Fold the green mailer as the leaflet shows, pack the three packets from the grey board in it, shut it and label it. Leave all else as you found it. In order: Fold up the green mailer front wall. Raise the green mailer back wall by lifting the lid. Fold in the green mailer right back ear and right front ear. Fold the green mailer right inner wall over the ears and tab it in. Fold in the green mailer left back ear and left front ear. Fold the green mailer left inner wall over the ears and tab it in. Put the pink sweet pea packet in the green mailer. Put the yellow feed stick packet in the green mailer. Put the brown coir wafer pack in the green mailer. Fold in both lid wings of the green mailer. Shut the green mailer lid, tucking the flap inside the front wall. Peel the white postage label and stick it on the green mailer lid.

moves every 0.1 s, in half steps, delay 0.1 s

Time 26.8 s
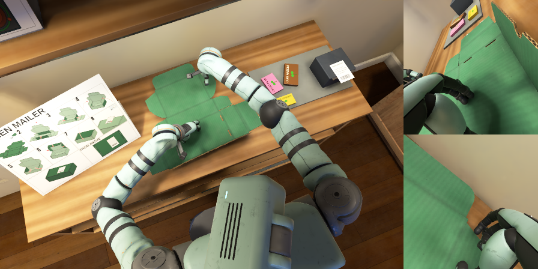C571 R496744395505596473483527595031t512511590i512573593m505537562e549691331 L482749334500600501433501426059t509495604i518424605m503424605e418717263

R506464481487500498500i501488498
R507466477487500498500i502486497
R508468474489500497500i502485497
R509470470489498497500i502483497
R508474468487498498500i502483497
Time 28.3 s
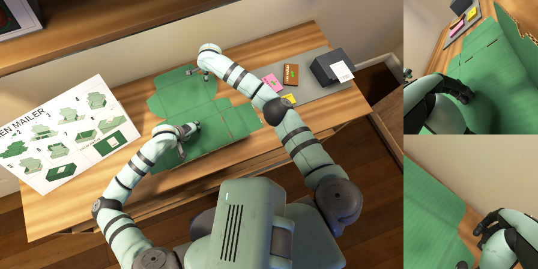C571 R494743398503599485483515597028t512511590i513567591m505537562e551693331 L482749334501600501433501426059t509497604i519425606m504425605e418717263

R498546507
R499534504503500501500
R500518500
R502506499
hold
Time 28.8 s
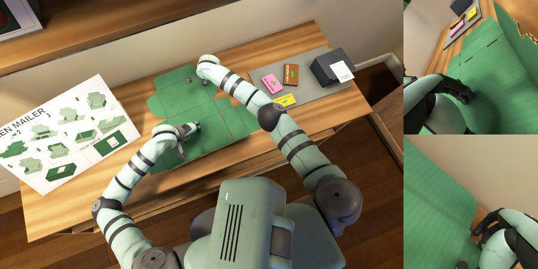C571 R493751399502599488482513598028t512511590i513567591m505537562e549696329 L482749334501600501433501426059t509497604i519425606m504425605e418717263

R500500500t501500500
hold
hold
R502500499t500499500
R509504495496504499500
R517508488489506497500
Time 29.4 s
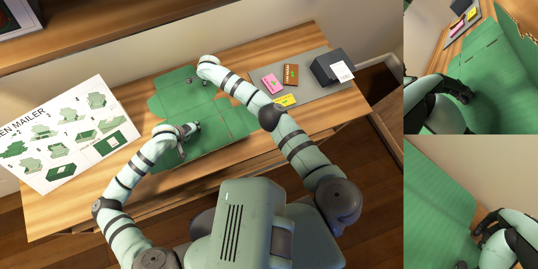C571 R494751398502599486484514598028t513511590i513567591m505537562e550696330 L482749334501600501433501426059t509497604i519425606m504425605e418717263

R515504482482504497500
R512498477480502498500 L496522499
R506492479480500498500 L495510497t504501501i499498500m500498501
R503488484480500498500 L492498496498496501500
R501490489 L482488491498486501500t503507501i499493500m500493501
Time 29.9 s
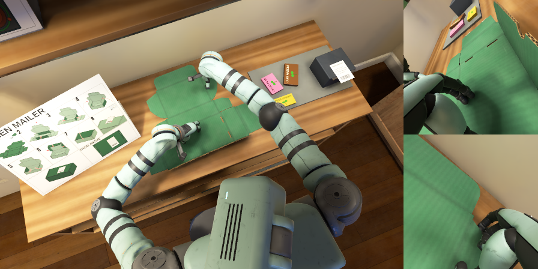C571 R497751393504595469486531594029t513511591i513568591m505537563e549695330 L481749334501600500433501426061t511497605i518424606m504424605e417716262

L471480482500474500500t501511499i499492500m499488500
R504494492500500500500 L456476468501462502500m500490499
L440476458499450503500i500494499m500495499
R504496494 L426484455500444500500m500499500
L417492453500444500500
